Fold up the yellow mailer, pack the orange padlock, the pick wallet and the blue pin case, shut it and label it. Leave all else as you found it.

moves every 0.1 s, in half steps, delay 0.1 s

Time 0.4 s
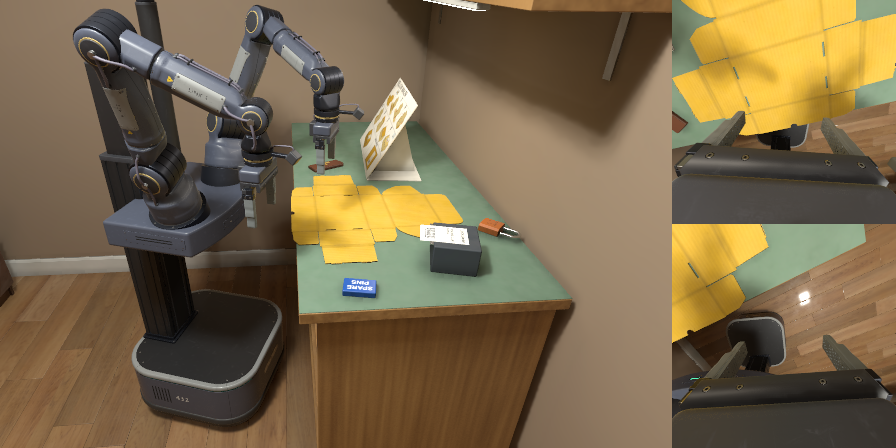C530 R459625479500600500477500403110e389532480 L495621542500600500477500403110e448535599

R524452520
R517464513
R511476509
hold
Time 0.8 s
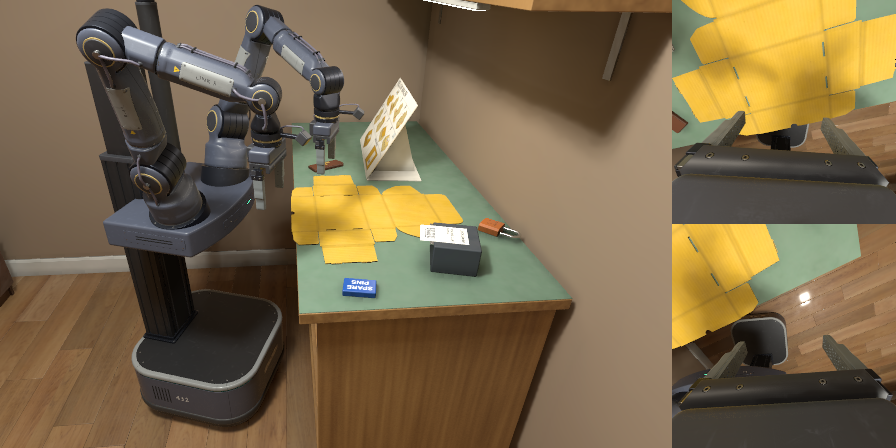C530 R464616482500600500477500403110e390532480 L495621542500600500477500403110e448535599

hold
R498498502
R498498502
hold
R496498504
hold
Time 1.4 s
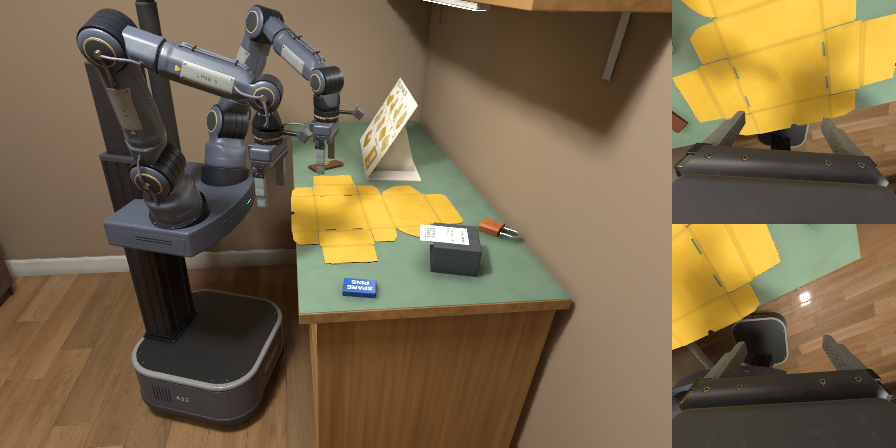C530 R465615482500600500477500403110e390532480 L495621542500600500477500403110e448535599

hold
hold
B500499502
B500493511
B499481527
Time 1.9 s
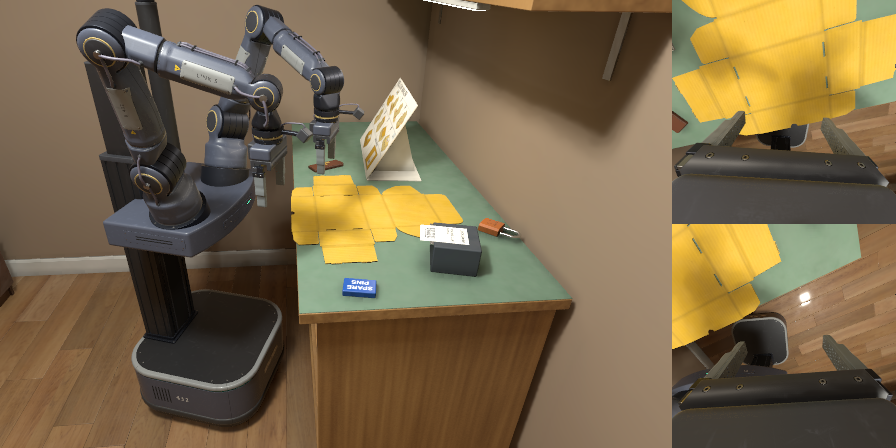C530 R465615483500600500478500403110e390532480 L495621543500600500478500402110e448535599

B499469544
B499460556
B499455563
B499454566
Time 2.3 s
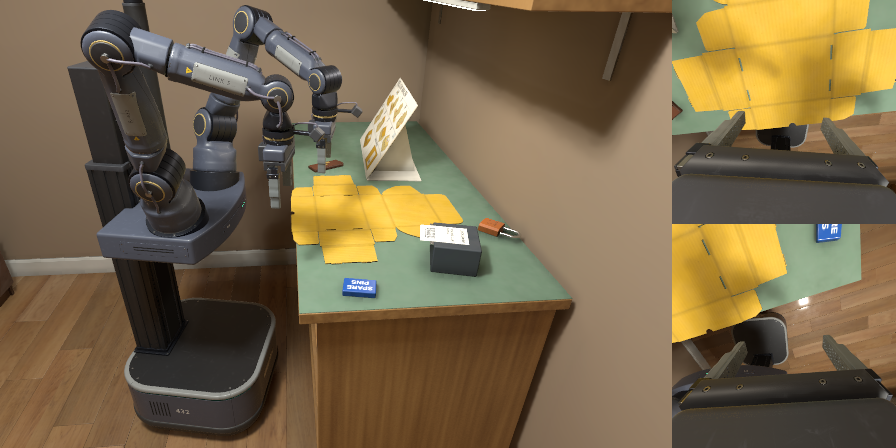C530 R472615481500600500491500400110e397532470 L494621544500600500491500400110e441535595

B499457563
B499465552
B499474538
B500486521
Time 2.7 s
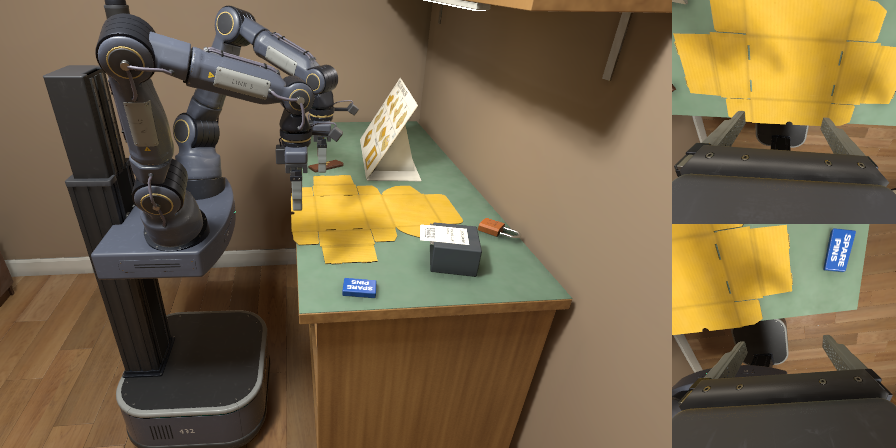C530 R481615479500600500508500400110e410532456 L492621546500600500509500400110e430535587

hold
hold
hold
hold
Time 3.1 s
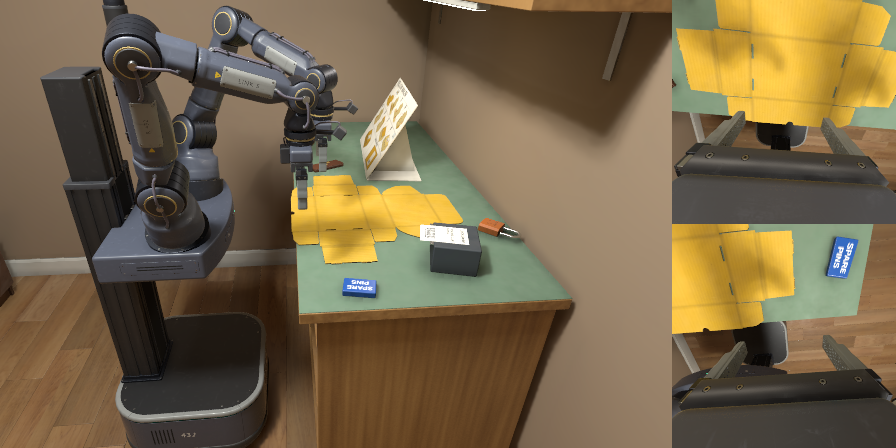C530 R482615480500600500511500401110e413532454 L491621547500600500511500401110e428535585

hold
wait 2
R498500502 L498500502
R498510502e502512500 L498510502e500512500
R498526500e502528500 L498526500e500528500
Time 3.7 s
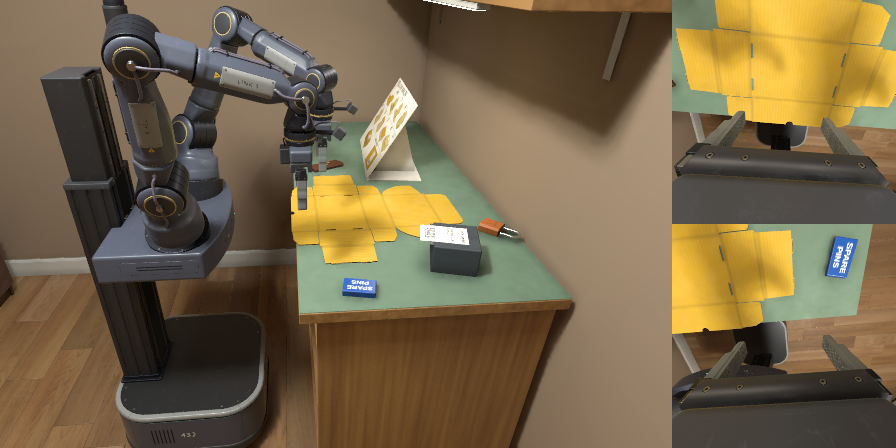C530 R482615480500600500510500401110e413532454 L491621547500600500511500401110e428536585

R498536500e500540500 L498536500e500540500
R498534500e500538500 L498534500e500538500
R498522502e500526500 L498522502e500526500
hold
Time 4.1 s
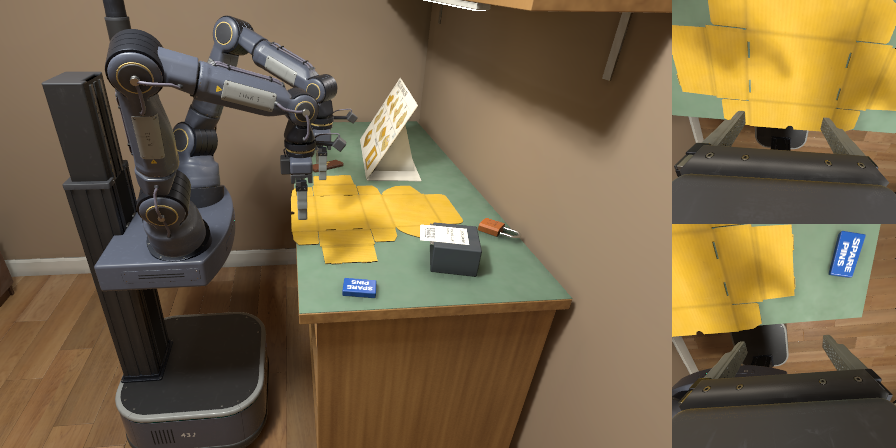C530 R482622480500600500510500401110e412539454 L491628547500600500511500401110e428542585

hold
hold
hold
R492508521500474500477 L512512495484500499469
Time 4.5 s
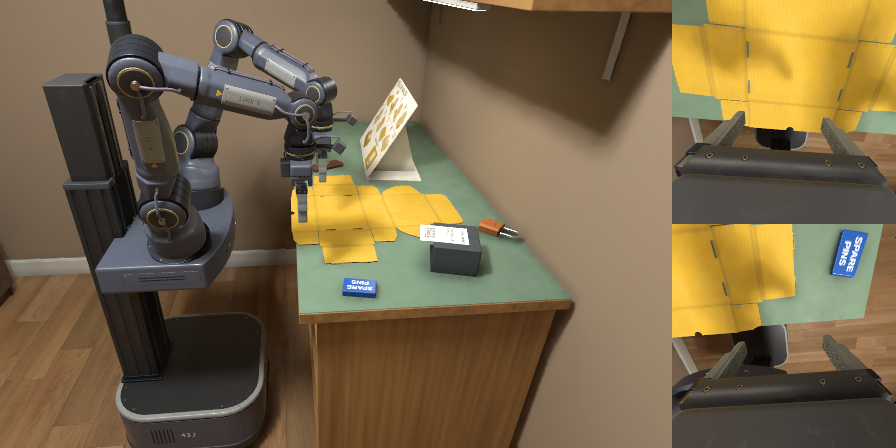C530 R482623480500600500510500401110e412540454 L491629547500600500511500401110e428543585

R484518543500448500460 L529522490470500497460
R478526566500438500460 L545532492464500495460
R475530576500440500460 L551536488464500495460
R473532582500438500460 L555540487462500495500
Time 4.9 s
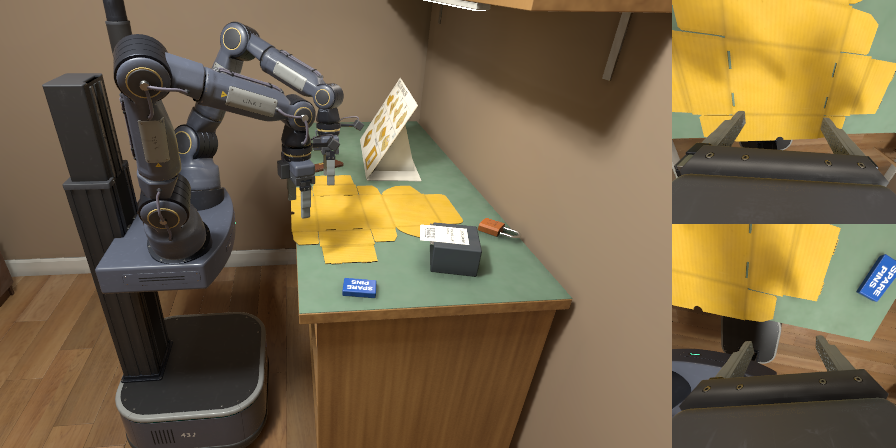C530 R479627490500600500545500410083e415540454 L499634545502598480511479403110e432545589

R471534582500438500460 L555540489462500495500
R471534584500438500460 L553544488462500495500
R473534584502438500460 L549546488462500495460
R473534584502438500460 L537544489462500497460
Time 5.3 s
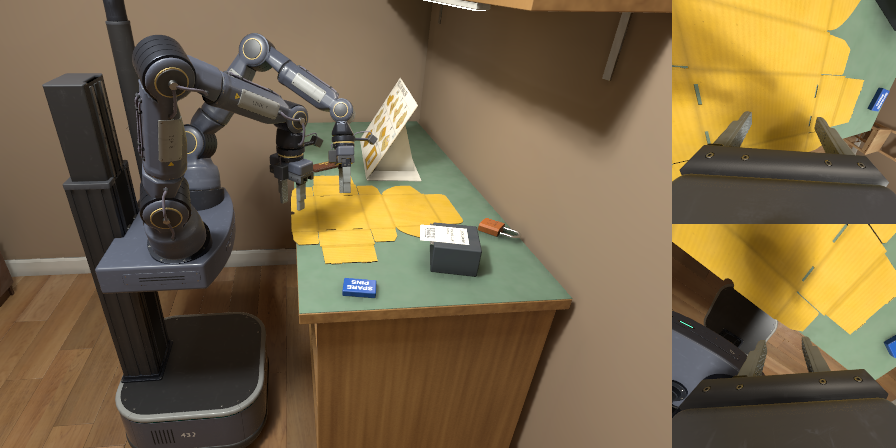C530 R473635508499600499580500440043e423540458 L511643542505589454509454412084e443554596

R471534582500438500464 L527538490464500497460
R473538580500438498500 L514530495476500496460
R476544572502440500500 L504524498490500497460
R479548556502444500500 L498524498498500500460
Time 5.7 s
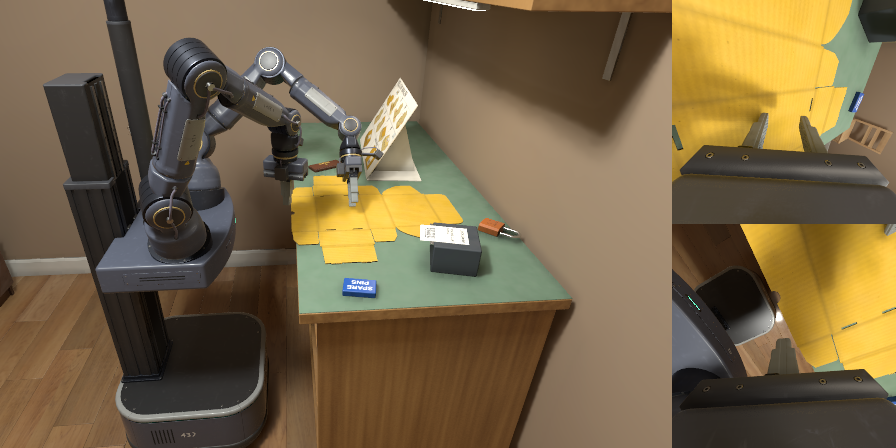C530 R468643525500600499598500482000e434542466 L516651541507577436508436424037e451565606

R487550539502452500500 L498526498500500500470
R492544521500470500500 L498526500
R495532510 L498520500
R498516502 L498514500
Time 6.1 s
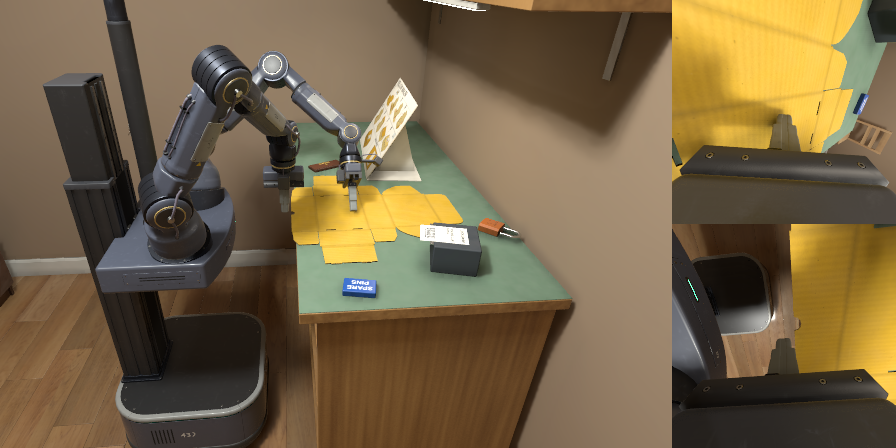C530 R466653533499600499599501511000e444546474 L516656541507576436508435424000e453568607

R500506498
hold
hold
hold
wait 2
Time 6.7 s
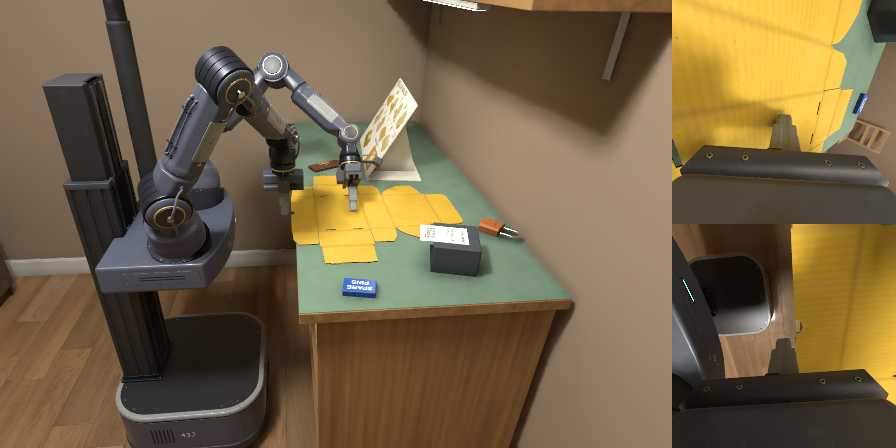C530 R466655532500600500599500510000e446547475 L516656541507576435508435424000e453568607

R500498498
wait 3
R504512498 L498514500
R510522497
R514518499
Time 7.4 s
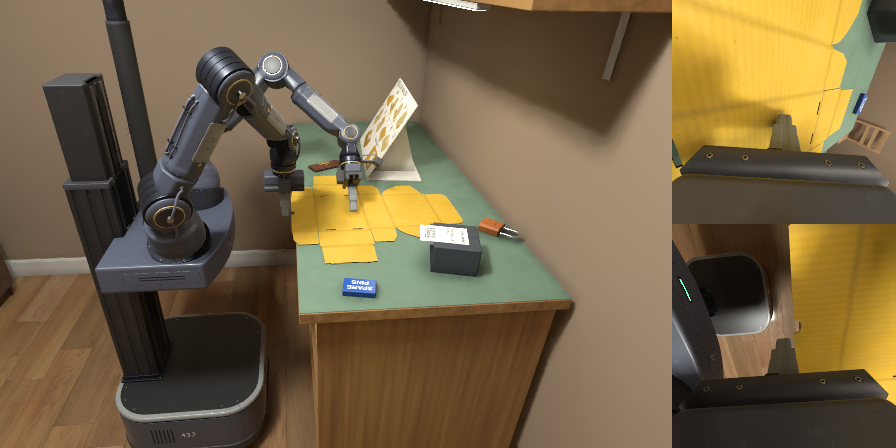C530 R466656532500600500599500510000e446547475 L516656541507576435508435424000e453568607

R514504501502500498500
R510492501
R508482501
R510470501
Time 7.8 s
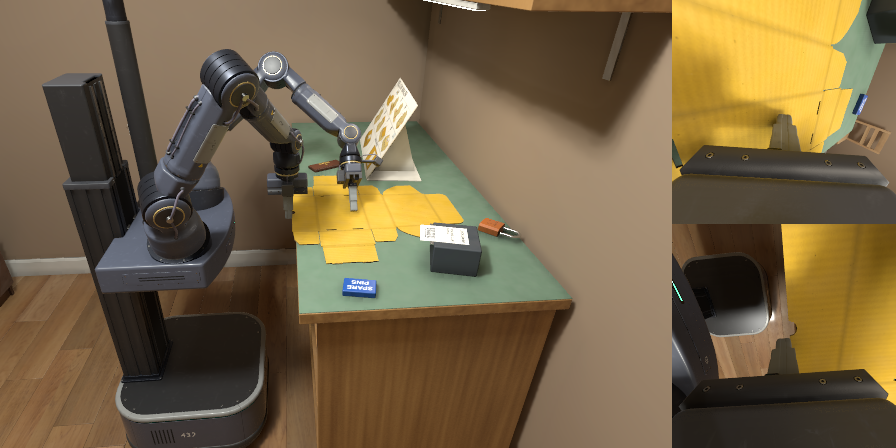C530 R468657532499600500599501510000e448549476 L516656541507576435508435424000e454568607

R512462501500500498500
R520456502
R528452504
R538452505503500490500 L492516497502502502500
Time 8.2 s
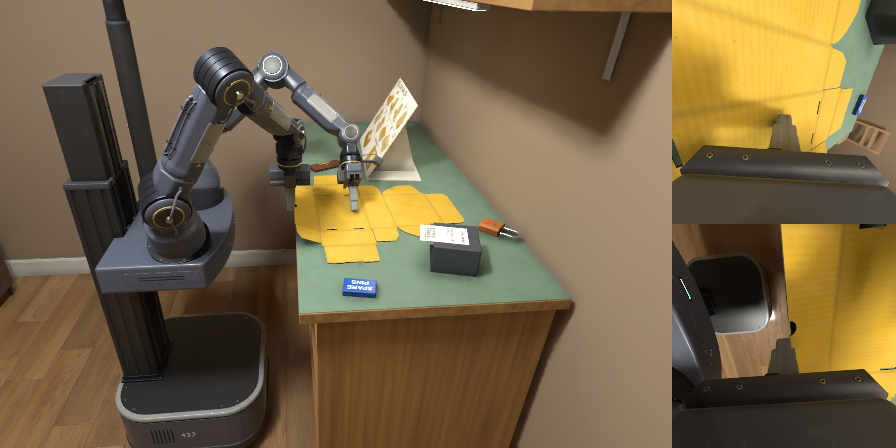C530 R471650532499600500599501510000e446547473 L517656541508576435508435424000e453568607

R546458506506500482500
R556466507512500477500
R562476507522498476500
R566492508528498476500
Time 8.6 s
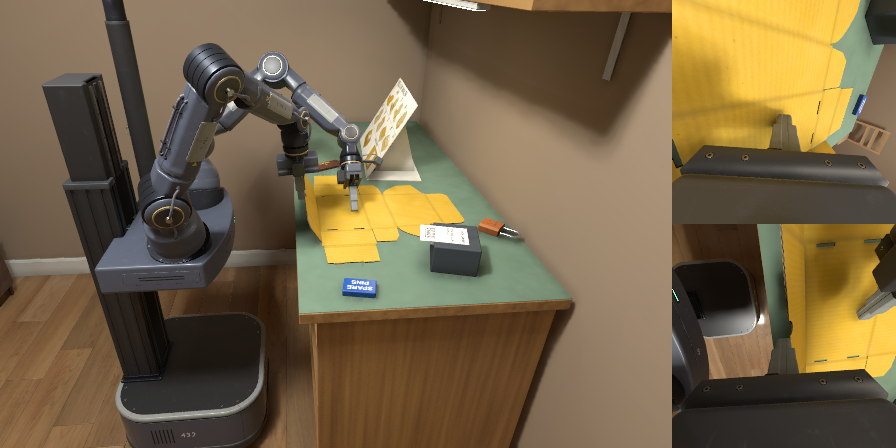C530 R479641533510599505599490511000e442545471 L517656541508576435507435425000e454569607

R568508508530496476500
R562518505528494476500
R554526505528494478500
R544536504527492486500
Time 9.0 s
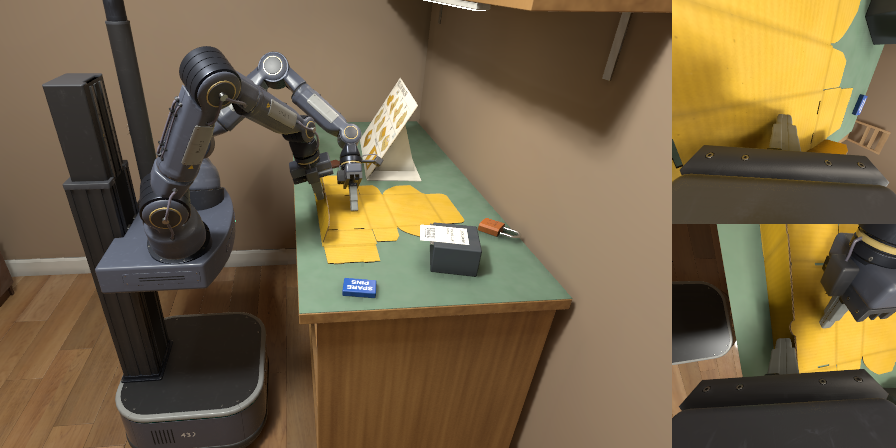C530 R493643535525593526595472510000e441546465 L517656541508576435508435425000e454569607

R536542503525492494500
R524540502514496505500
R514538501505498512500
R512538501501500514500
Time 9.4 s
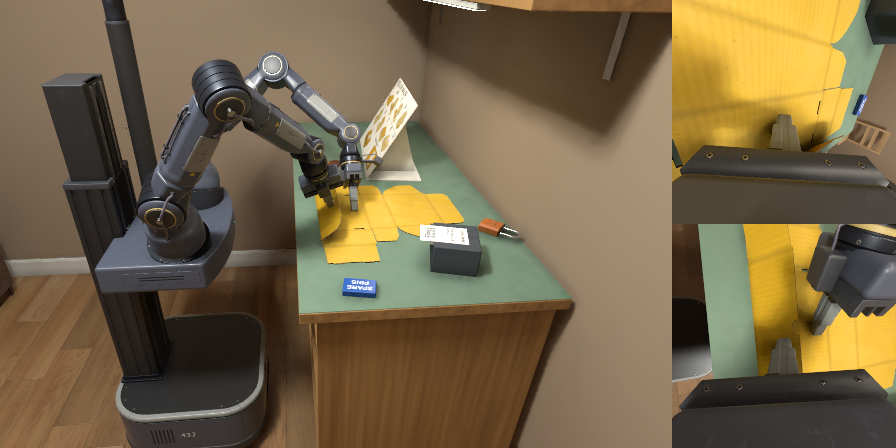C530 R499649536525588540594468510000e447551460 L517656541508576435507435424000e454568607

R510538499499502512500
hold
R506534499
hold
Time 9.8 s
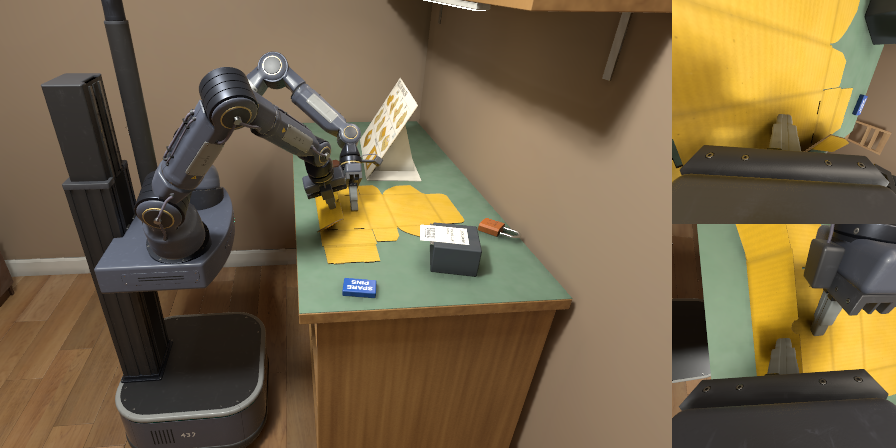C530 R500650536521589541596473510000e451554459 L517656541509576435507435424000e454569607

R502530498498500504500
hold
hold
hold
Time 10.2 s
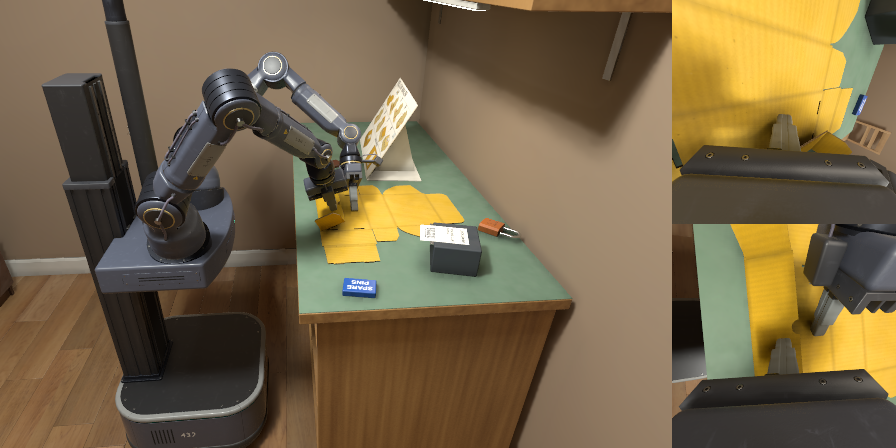C530 R501652536521589541596473510000e452555459 L517656541508576435507435425000e454569608

hold
hold
hold
hold
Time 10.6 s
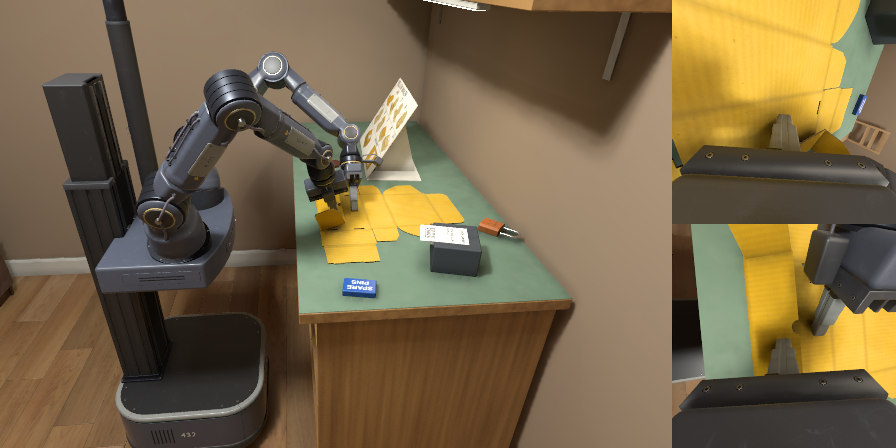C530 R501652536521589541596473510000e452555460 L517656541508576435507435425000e454569607

hold
hold
hold
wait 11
R488496497499500494500
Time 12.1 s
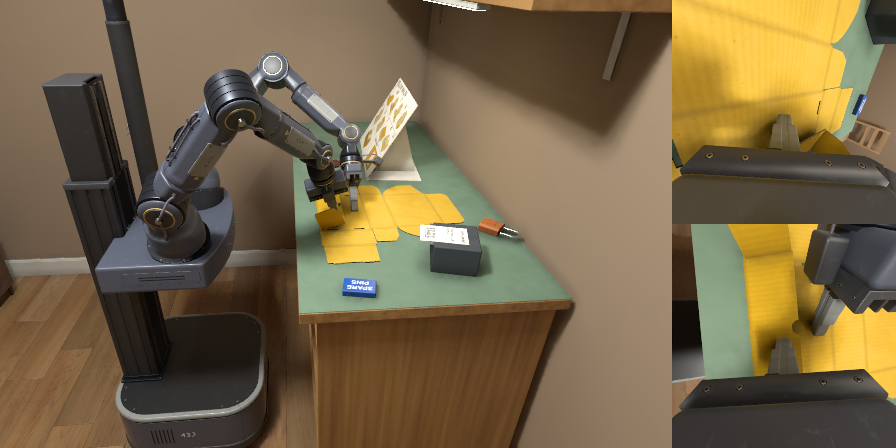C530 R501652536521589541596473510000e452555460 L517656541508576435507435425000e454569607

R478478496497502486500
R462462495485506491500
R448456496472508504500
R434462494464508517500
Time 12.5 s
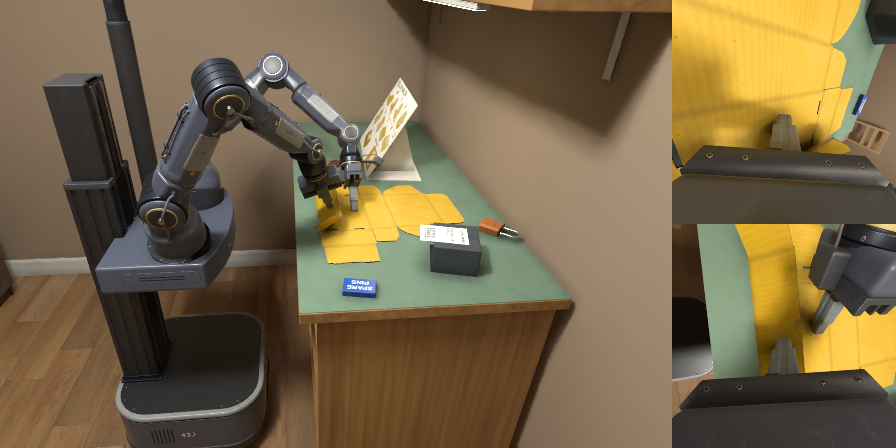C530 R497648535527589536594467510000e445549462 L517656541508576435507435425000e453568608

R428476492464510525500
R439488487476514518500
R455498482491522509500
R466506473498540502500
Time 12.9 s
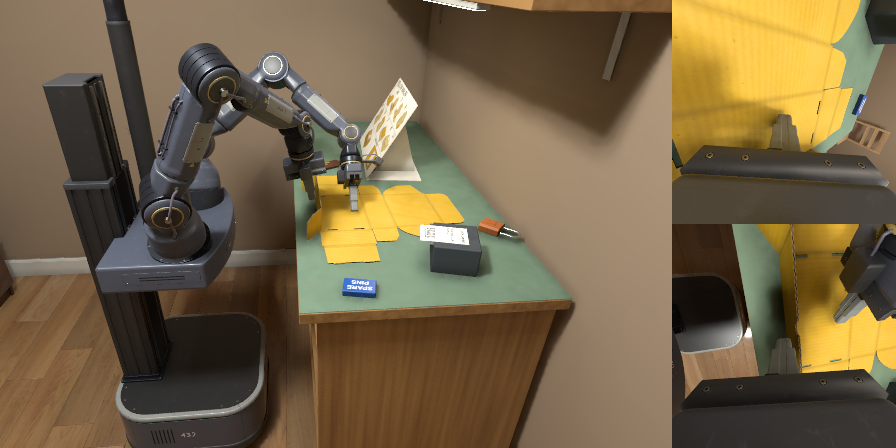C530 R483642533517598512598482506000e438544468 L517656541508576435507435425000e453568607

R471510467500556500500
R477514462502566500500
R485518461502568502500
R495522459502568502500
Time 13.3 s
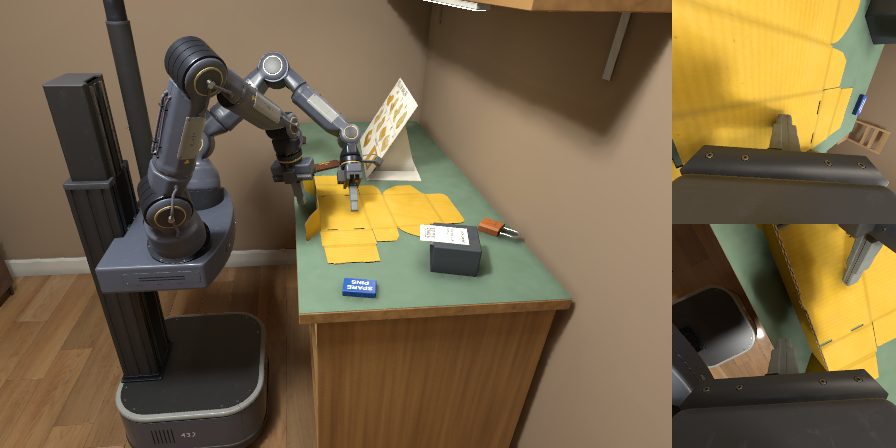C530 R478644527520598506594483472000e434542468 L517656541508576435507435425000e453568607

R500522458500568500500
R504522456500568500500
R504522458502568500500
R503524460502568500500
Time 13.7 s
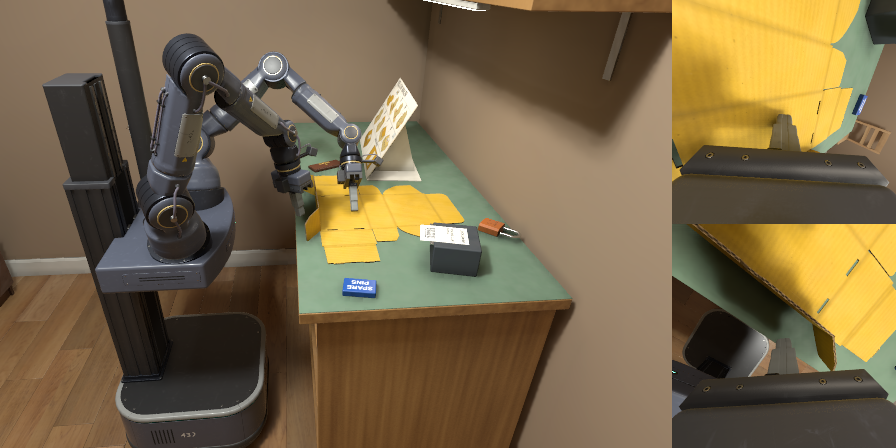C530 R478649518520598497569484429000e433541471 L517656541508576435507435425000e453568607

R503522462500568500500
R503518466500568500500
R500512474502562500500
R499506484502540500500
